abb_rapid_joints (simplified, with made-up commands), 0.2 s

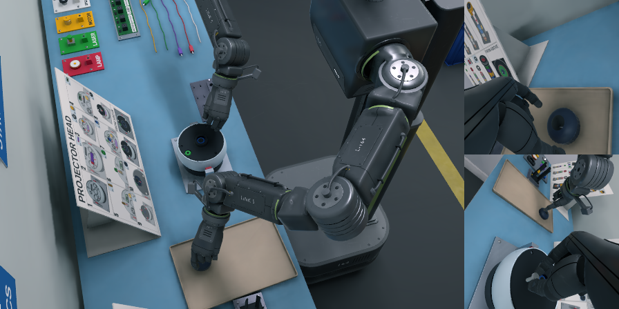R joints 87 35 -108 127 42 -51 38, 412 -3 137, 20 -10 -97, 40 92 -1, 0, tips 13 30 105, 13 50 106, 6 37 58, -8 35 51, -18 33 46. L joints 85 48 -118 99 43 -75 120, 534 301 53, 0 0 -100, -64 -77 0, 41, tips 12 -3 105, 13 -76 105, 5 -37 62, -8 -33 56, -18 -33 50. Torso joints 755. Base. Camera 598 774 1202, -15 -53 -83, -96 28 0
T_ROB_R: MoveAbsJ [86.6,34.9,-107.6,126.5,42.2,-51.4,38.2], v10, fine, tool0;
T_ROB_R: g_MoveTo 0.4;
T_ROB_R: Set_thumb [12.5,30.4,104.9];
T_ROB_R: Set_index [13.0,49.8,106.0];
T_ROB_R: Set_middle [5.5,37.0,57.6];
T_ROB_R: Set_ring [-8.1,34.6,51.1];
T_ROB_R: Set_little [-17.5,33.3,46.4];
T_ROB_L: MoveAbsJ [85.0,48.0,-117.7,99.5,43.3,-74.6,120.4], v10, fine, tool0;
T_ROB_L: g_MoveTo 41.1;
T_ROB_L: Set_thumb [12.3,-2.6,104.6];
T_ROB_L: Set_index [12.5,-76.1,105.4];
T_ROB_L: Set_middle [5.3,-36.6,62.2];
T_ROB_L: Set_ring [-8.4,-33.4,55.6];
T_ROB_L: Set_little [-18.0,-32.9,50.1];
Set_torso [754.8];
Set_base [0.0,0.0,0.0];

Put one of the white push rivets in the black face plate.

T_ROB_R: MoveAbsJ [84.7,24.9,-105.0,118.7,41.1,-55.5,43.5], v300, fine, tool0;
T_ROB_R: g_MoveTo 0.2;
T_ROB_R: Set_thumb [13.4,38.0,102.9];
T_ROB_R: Set_index [14.1,42.7,104.0];
T_ROB_R: Set_middle [5.5,36.9,57.6];
T_ROB_R: Set_ring [-8.2,34.3,51.7];
T_ROB_R: Set_little [-17.2,33.3,46.4];
T_ROB_L: MoveAbsJ [85.1,48.0,-117.6,99.6,43.3,-74.7,120.4], v10, fine, tool0;
T_ROB_L: g_MoveTo 41.4;
T_ROB_L: Set_thumb [12.1,-2.9,104.5];
T_ROB_L: Set_index [12.2,-76.0,105.3];
T_ROB_L: Set_middle [5.3,-36.6,62.3];
T_ROB_L: Set_ring [-8.4,-33.3,55.6];
T_ROB_L: Set_little [-17.8,-32.9,50.2];
Set_base [-0.1,-0.1,0.0];
